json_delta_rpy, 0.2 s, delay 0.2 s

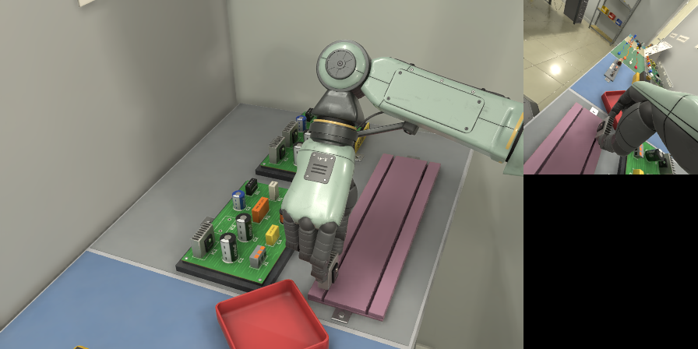R 450 101 59, 0 0 -100, -4 100 0, 22, tips 20 26 148, 20 84 150, 8 52 83, -14 49 74. Base. Camera 217 639 603, 43 -71 -56, -87 -48 -7

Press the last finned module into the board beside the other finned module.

{"arm": {"position": {"x": 39.7, "y": -9.1, "z": 26.2}, "grip": 0.06, "middle": {"middle_x": 0.0, "middle_y": 0.5, "middle_z": -1.4}, "ring": {"ring_x": 0.0, "ring_y": 0.4, "ring_z": -1.5}}}
